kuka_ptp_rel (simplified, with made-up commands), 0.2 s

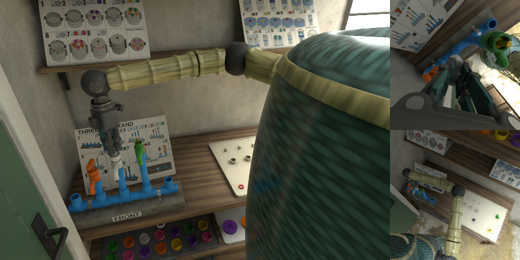R joints 95 -6 86 83 -85 -86 -26, 626 346 307, 0 1 -100, -91 -42 0, 14. Torso joints 777. Base. Camera -90 328 722, 81 -34 -48, -41 -91 -4

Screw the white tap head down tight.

PTP_REL {A1 0.33, A2 -0.15, A3 -0.51, A4 -0.14, A5 0.45, A6 0.21, A7 18.54}
GRIP(0.2)
